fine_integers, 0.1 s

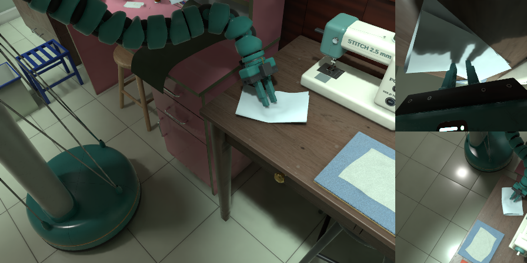R 549 -672 778, -17 -63 -76, 99 -12 -12, 22. Camera -72 -1095 1488, 40 52 -75, 72 -68 -9
54900,-67190,77834,19386,17925,-8281,2224

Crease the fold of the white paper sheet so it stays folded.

53611,-67026,77570,19417,17820,-7957,5129
